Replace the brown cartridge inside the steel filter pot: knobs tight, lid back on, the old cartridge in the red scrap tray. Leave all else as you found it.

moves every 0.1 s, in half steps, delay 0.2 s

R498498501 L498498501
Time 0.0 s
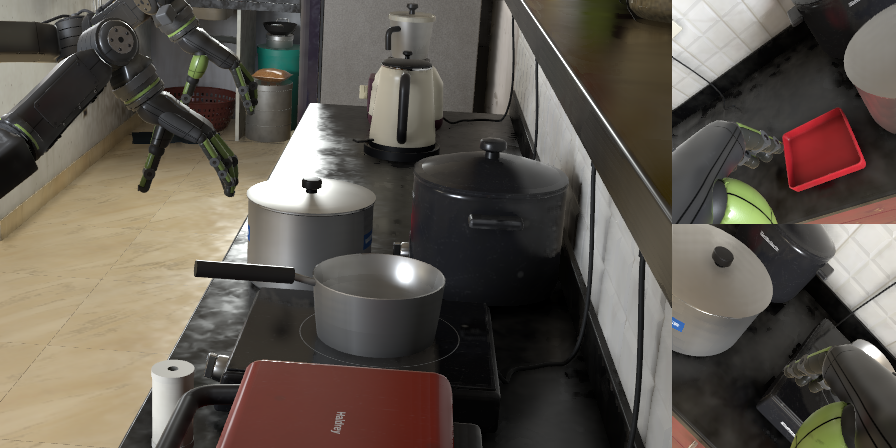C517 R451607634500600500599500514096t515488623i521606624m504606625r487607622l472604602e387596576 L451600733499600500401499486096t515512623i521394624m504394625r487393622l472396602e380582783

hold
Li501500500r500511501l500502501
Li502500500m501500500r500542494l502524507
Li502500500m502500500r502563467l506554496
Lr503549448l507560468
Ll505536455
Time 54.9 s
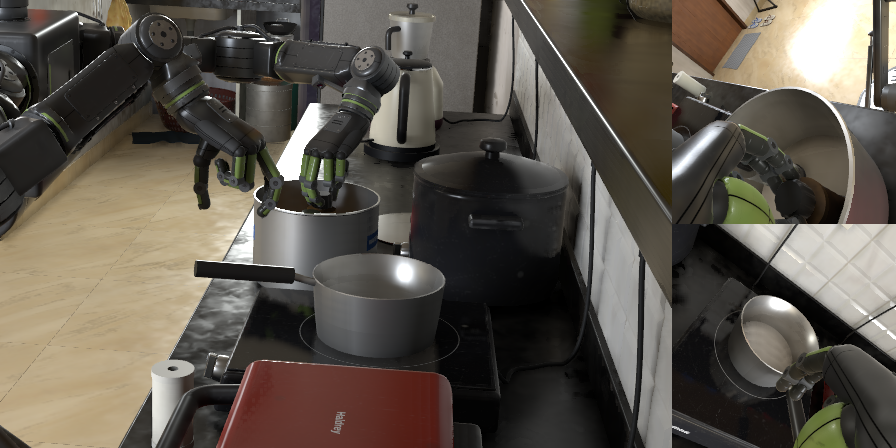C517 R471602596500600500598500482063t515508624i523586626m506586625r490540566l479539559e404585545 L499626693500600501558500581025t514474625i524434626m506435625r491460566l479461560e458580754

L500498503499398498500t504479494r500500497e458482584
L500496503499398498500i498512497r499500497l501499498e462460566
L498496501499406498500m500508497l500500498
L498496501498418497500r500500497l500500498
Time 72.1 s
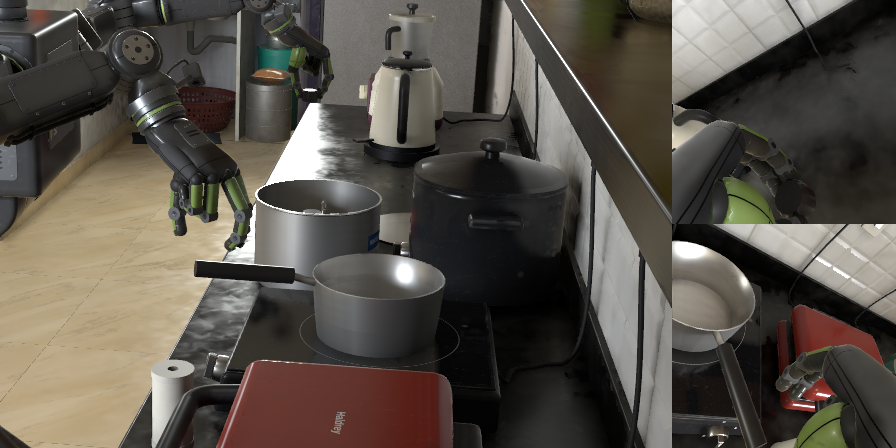C517 R465605571500600500586500448064t515507624i524586625m507586625r490540566l479539560e382577542 L489608819500600500405500470022t515473624i525435626m506437625r490457556l478458551e391573810

R484544399499524498500
R486568415497520500500
R490570443497514500500
R495554474
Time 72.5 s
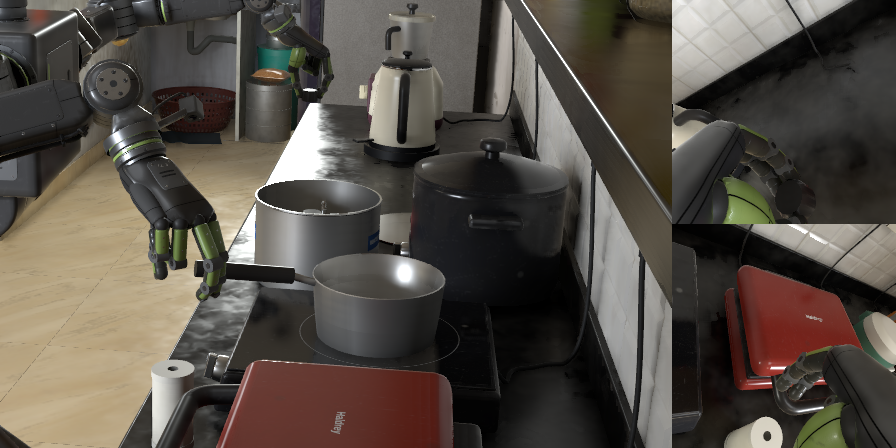C517 R461613547500600501574501433064t515507624i524586625m507586625r490540566l479539560e370580543 L489608819500600500405500470022t515473624i525435626m506437625r490457556l478458551e391572810

R500532493
R500514500500500500500
hold
hold
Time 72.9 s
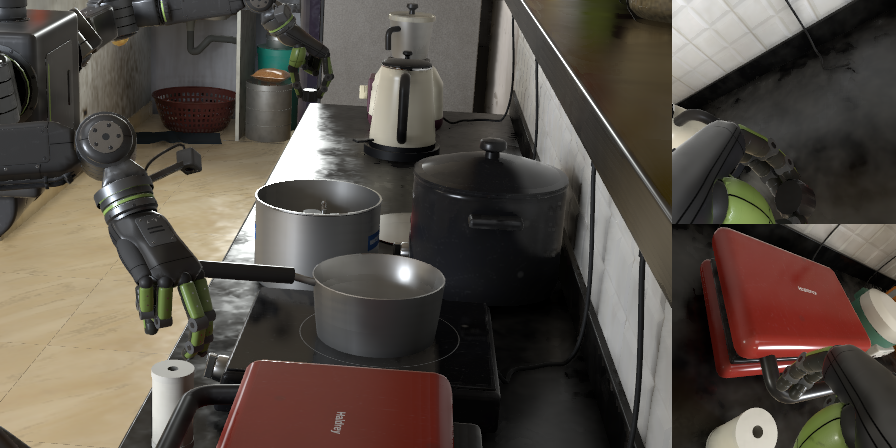C517 R460625540500600500570500428064t515507624i524586625m507586625r490540566l479539560e367580544 L489608819500600500405500470022t515473624i525435626m506437625r490457556l478458551e391572810

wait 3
R501498502
hold
R501500502
hold
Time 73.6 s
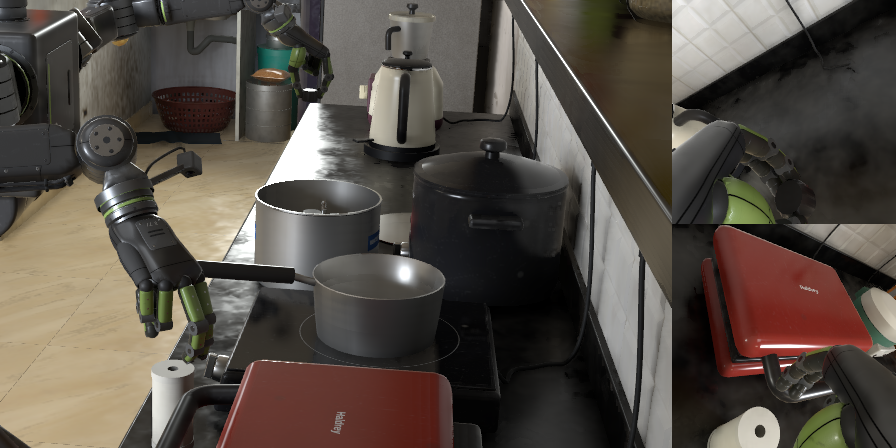C517 R460625540500600500570500428064t515507624i524586625m507586625r490540566l479539560e367580544 L489608819500600500405500470022t515473624i525435626m506437625r490457556l478458551e391572810

hold
R499510498t500505500i500495500m500495500e501508502
R500524497
R502534499t500505500i500495500m500495500
R500538500t500504500i500495500m500495500
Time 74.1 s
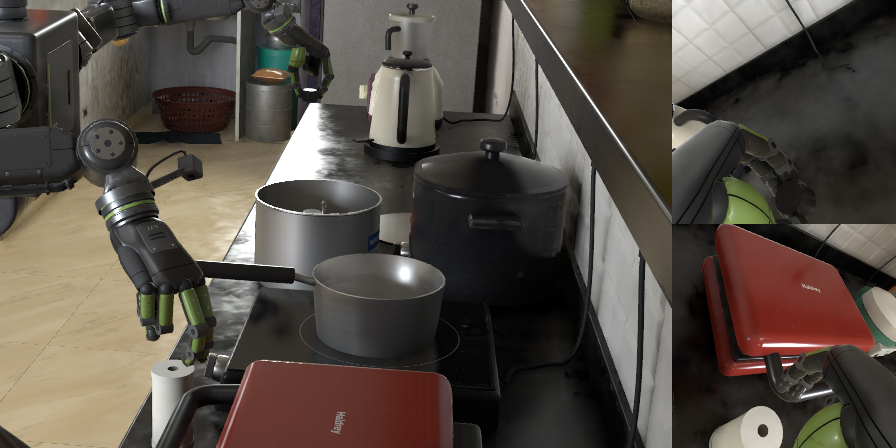C517 R460627540500600500570500428059t515509624i524583625m507584625r490540566l479539560e367580544 L489608819500600500405500470022t515473624i525435626m506437625r490457556l478458551e391572810

R500532500t500504500i500495500m500495500
R499524498t500504500i500495500m500495500
R500514500t500504500i500495500m500495500
R500504500t500499500i500495500m500495500
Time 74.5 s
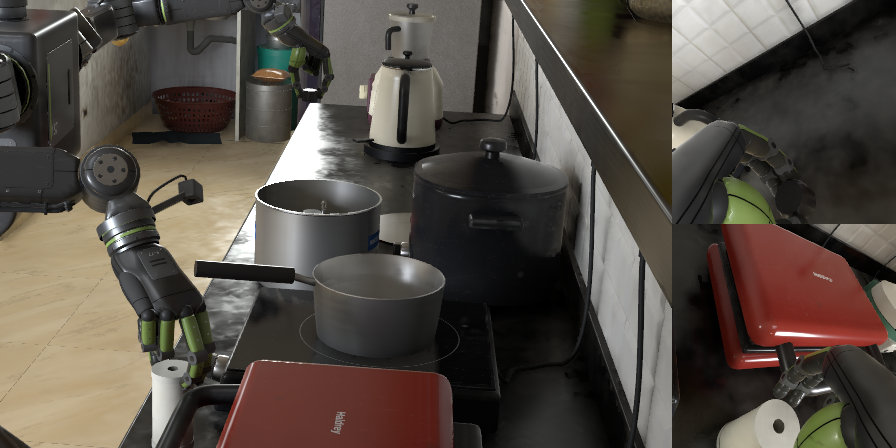C517 R460635540500600500570500428047t515515624i524576626m507577625r490540566l479539560e367580544 L489608819500600500405500470022t515473624i525435626m506437625r490457556l478458551e391572810

Rt500499500i500495500m500495500
Rt500501500i500499500m500499500
Rt501511499i499497499m500498499r500500499l500500499
Rt501519497i499494499m499494498r500500497l500500497
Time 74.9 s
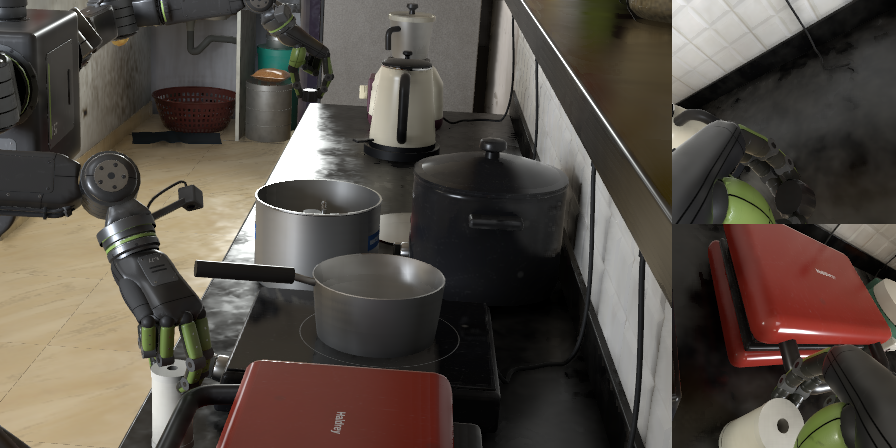C517 R461635540500600500570500428043t515514624i524572626m507573626r490540566l479539560e367580543 L489608819500600500405500470022t515473624i525435626m506437625r490457556l478458551e391572810

Rt501523496i499490498m499490497l501500497
Ri499489498m500489497r500500497
R499496498t501522495i499487497m500487496r500500497l501501497
R499482498i499488497
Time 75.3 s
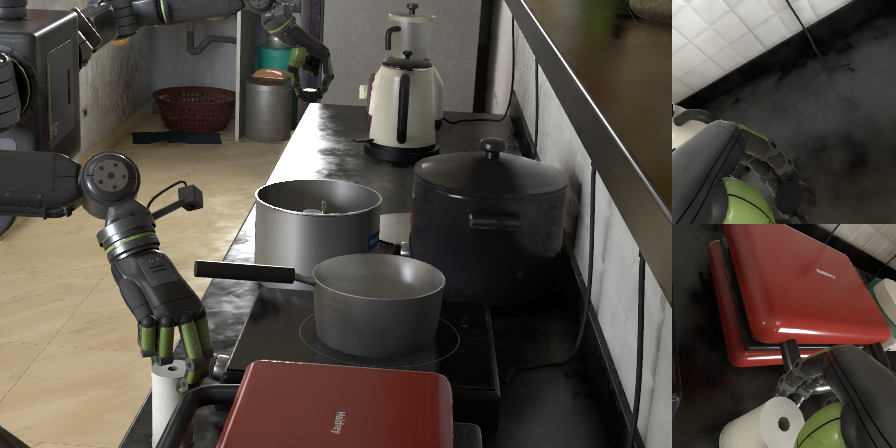C517 R461635540500600500570500428040t515518624i524572626m506573625r490540563l479539557e367580543 L489608819500600500405500470022t515473624i525435626m506437625r490457556l478458551e391572810

R500460500r500500497l500500498
R501432502r500500497l500500498
R500410500
R500396500e513502498
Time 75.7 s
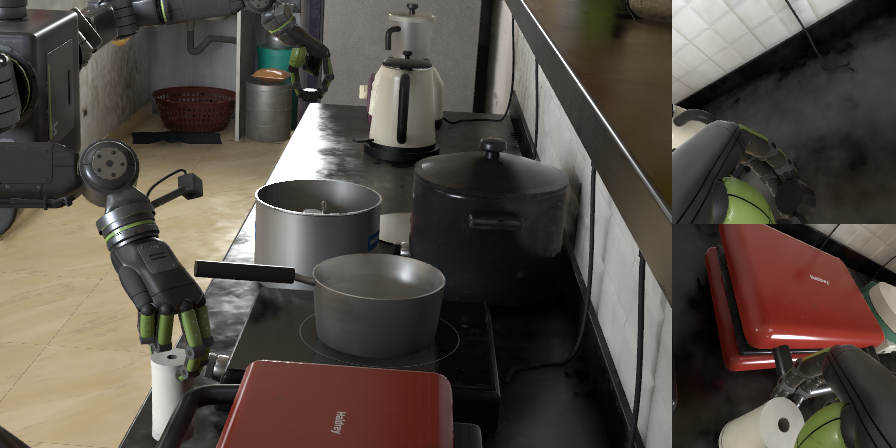C517 R460630540500600500570500428040t515517624i524571625m506573625r490540560l479539554e367580544 L489608819500600500405500470022t515473624i525435626m506437625r490457556l478458551e391572810

R501388502t502523495r499501498l500501499e525506496
R505384514500498500500
R510384533500494500500
R517400562501490502500r500502499l500501499
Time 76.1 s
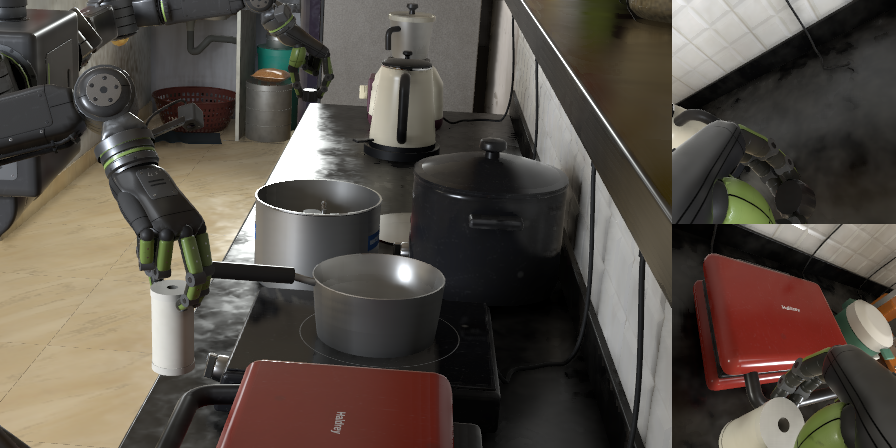C517 R461605541501600500570500428039t515517624i524571625m506573625r490541557l479540552e372580543 L489608819500600500405500470022t515473624i525435626m506437625r490457556l478458551e391572810

R525418586501484502500
R530446600498482501500
R529470606500482500500
R531488607500482500500
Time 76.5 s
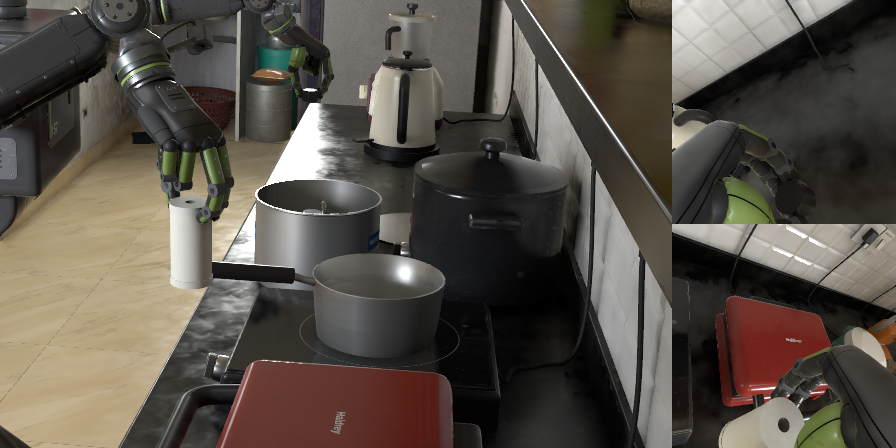C517 R465588554500600500576500435039t515517624i524571625m506572625r490542556l478541551e382576542 L489608819500600500405500470022t515473624i525435626m506437625r490457556l478458551e391572810

R528496604500482500500
R529498606500480500500
R529498606503480500500
R529500606503480500500e572468526
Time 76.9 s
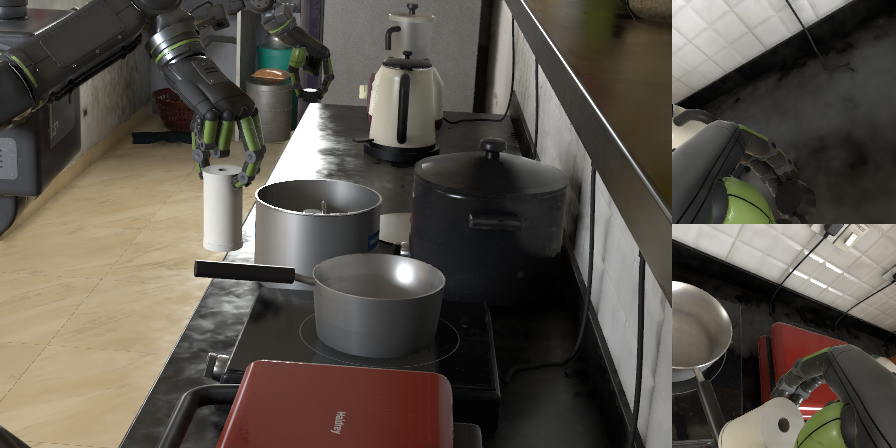C517 R471586577500600499584500445039t515517624i524571625m506572625r490543556l478541551e396570543 L490608819500600500405500470022t515473624i525435626m506437625r490457556l478458551e391572810

R528500604502482499500e571466531
R528498604502482499500
R528502604500482500500
R528502604500480500500
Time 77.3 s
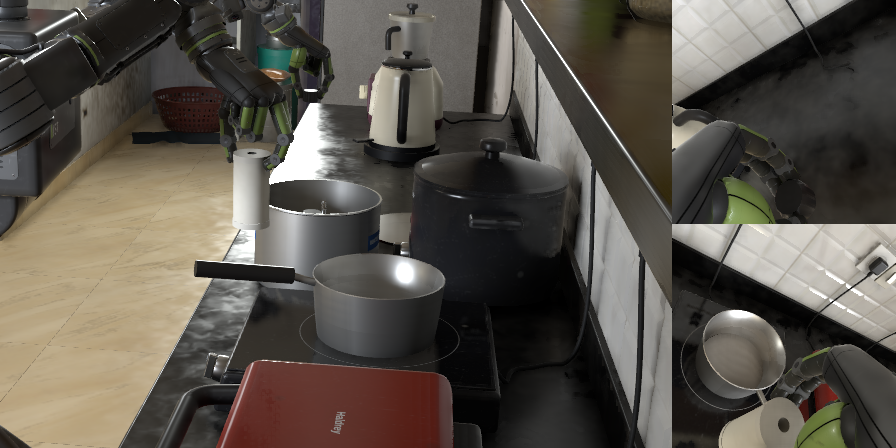C517 R479587603500600500591500459039t515517624i524571625m506572625r490543556l478541551e416562551 L490608819500600500405500470022t515473624i525435626m506437625r490457556l478458551e391572810

R527504602502480499500
R527504602502482499500
R525504604502482499500
R528504604502482499500e562480569
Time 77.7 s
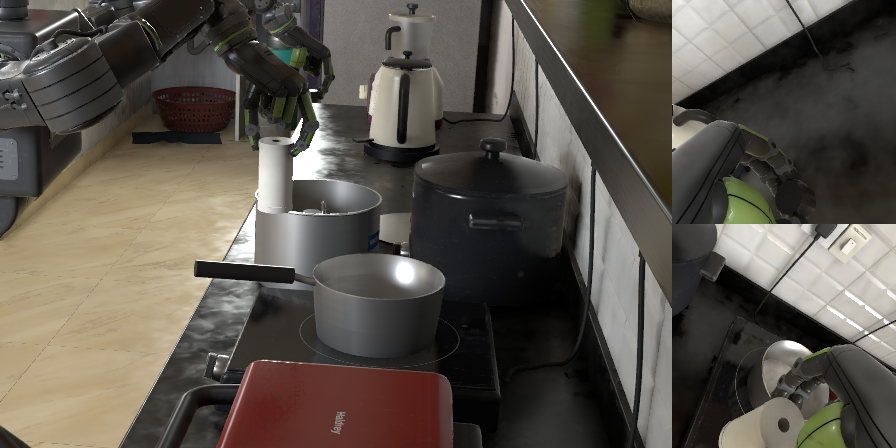C517 R484588623500600500596500471039t515517624i524571625m506572625r490543556l478541551e429559559 L490608819500600500405500470022t515473624i525435626m506437625r490457556l478458551e391572810

R527506602502482499500
R527506602500480500500
R527506602500480500500
R527506602502482499500
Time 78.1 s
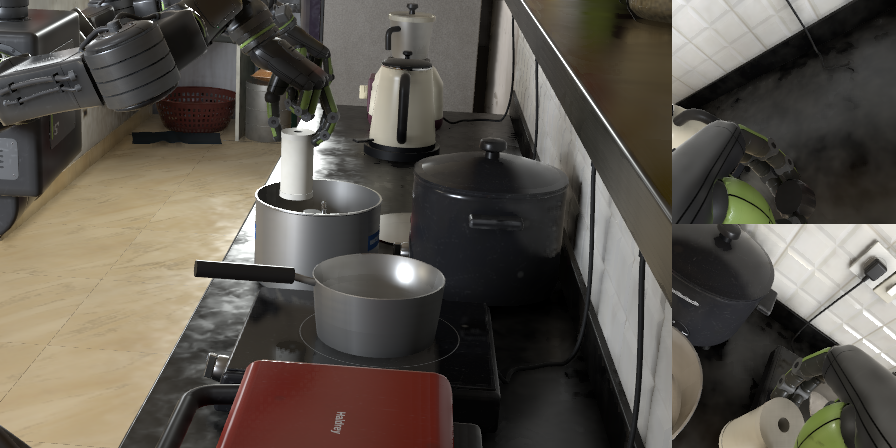C517 R491590645500600500599500484039t515517624i524571625m506572625r490543556l478541551e443555574 L490608819500600500405500470022t515473624i525435626m506437625r490457556l478458551e391572810

R527508602502482499500
R527508602502480499500
R527508600502482499500
R527510595502482499500
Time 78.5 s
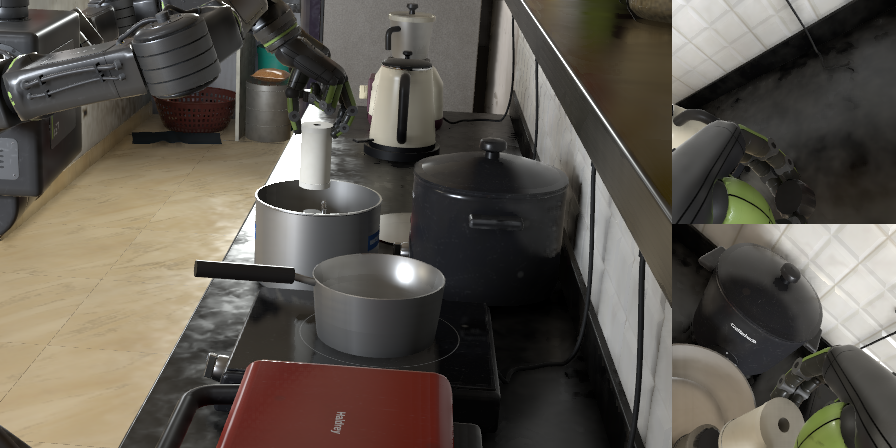C517 R497592668499600499600501498039t515517624i524571625m506572625r490543556l478541551e453555592 L490608819500600500405500470022t515473624i525435626m506437625r490457556l478458551e391572810

R522512586502484499500
R515516556500490497500
R506520528500494497500
R502514506502498499500
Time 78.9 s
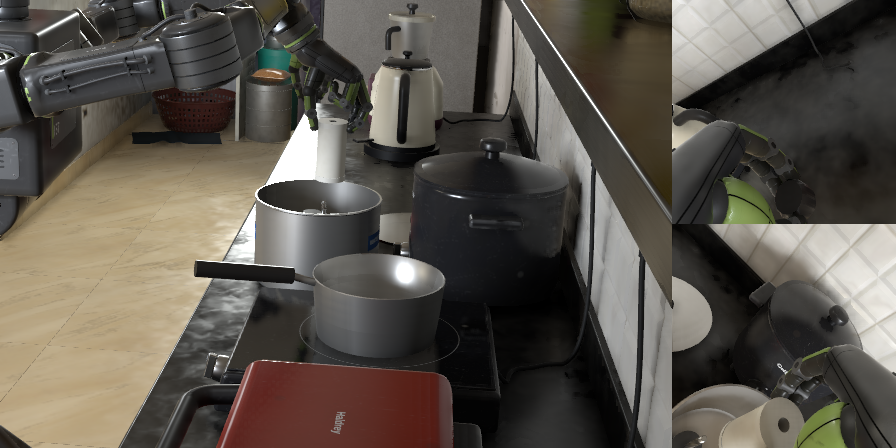C517 R502595688499600500599501511039t515517624i524571625m506573625r490543556l478541551e458556609 L490608819500600500405500470022t515473624i525435626m506437625r490457556l478458551e391572810

hold
hold
hold
hold
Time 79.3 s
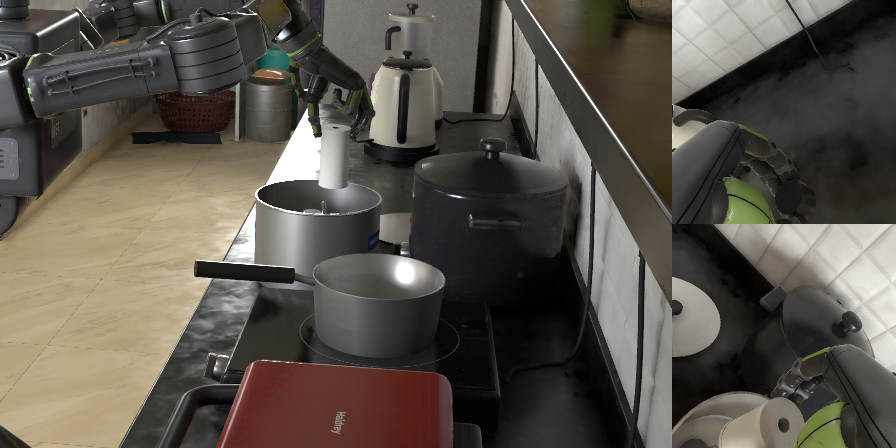C517 R503598690500600500599500512039t515517624i524571625m506572625r490543556l478541551e459558612 L490608819500600500405500470022t515473624i525435626m506437625r490457556l478458551e391572810

hold
R496496495
R494494495t503523495i498489498m500489497
hold
hold
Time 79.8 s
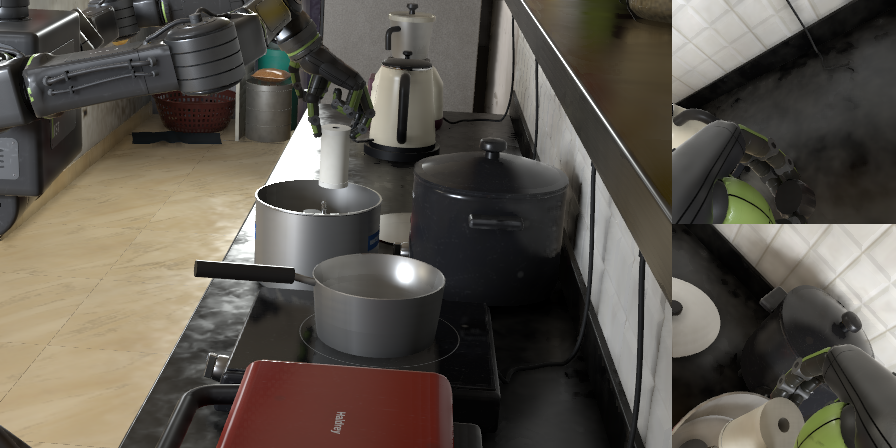C517 R503598690500600500599500512039t515517624i524571625m506572625r490543556l478541551e459558612 L490608819500600500405500470022t515473624i525435626m506437625r490457556l478458551e391572810

hold
R492504503
R486512511499500498500
R482520513
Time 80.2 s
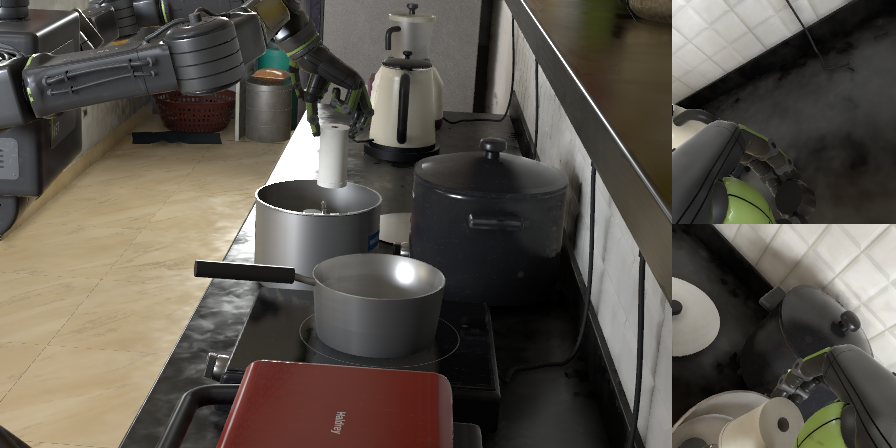C517 R503597690500600500599500512040t516517624i524572626m507573625r490543556l478541551e459558612 L490608819500600500405500470022t515473624i525435626m506437625r490457556l478458551e391572810

R484522512
R489522508
R492516503
R496508498
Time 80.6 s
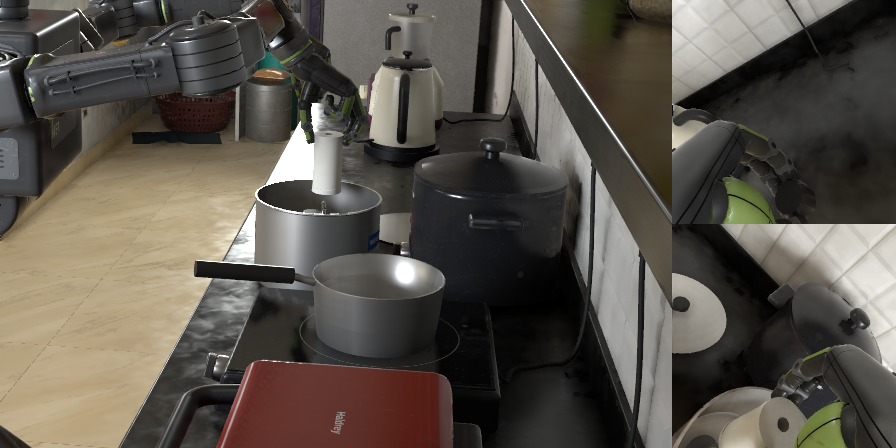C517 R500602693500600499599500512040t516517624i524572626m507573626r490543556l478541551e460559614 L490608819500600500405500470022t515473624i525435626m506437625r490457556l478458551e391572810

hold
hold
hold
R499498498
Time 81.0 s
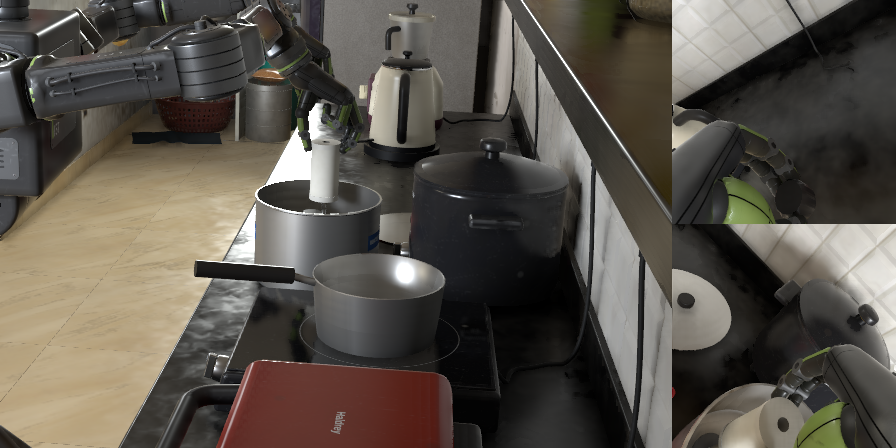C517 R500605694500600499599500512040t516517624i524572626m507573626r490543556l478541551e460561614 L490608819500600500405500470022t515473624i525435626m506437625r490457556l478458551e391572810

R499504498
R498508497
R496508498t501523495
R498508497
R497510500
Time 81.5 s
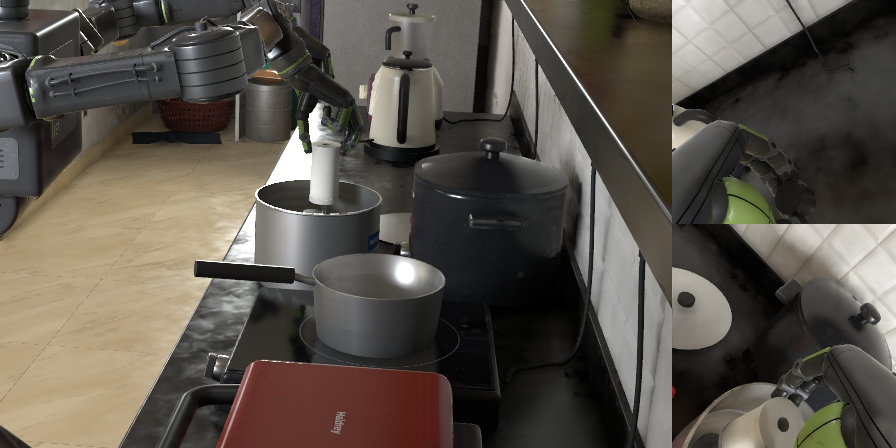C517 R500606694500600499599500512040t516517624i524572626m507573626r490543556l478541551e460561614 L490608819500600500405500470022t515473624i525435626m506437625r490457556l478458551e391572810

R499508498
R499508498
R498504497
hold
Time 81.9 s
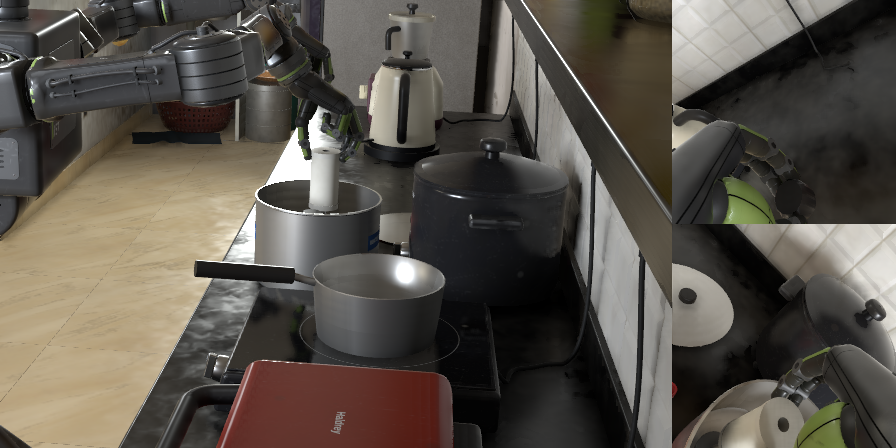C517 R500608694500600499599500512040t515517624i524571626m507573626r490543556l478541551e460562614 L490608819500600500405500470022t515473624i525435626m506437625r490457556l478458551e391572810

hold
R498512497
R499528498
R499544498
